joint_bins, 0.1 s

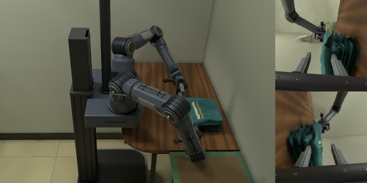R joints 46 66 7 87 41 85 -66, 405 -208 94, 0 100 0, 0 0 100, 50. L joints 52 81 39 101 24 48 -53, 405 35 101, 0 -100 0, 1 0 -100, 50. Torso joints 553. Base. Camera 59 -1469 1163, 5 82 -57, 100 -4 3

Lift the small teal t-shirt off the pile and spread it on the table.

128 128 128 129 128 127 128 116 127 129 128 128 128 127 128 116 128 128 128 128
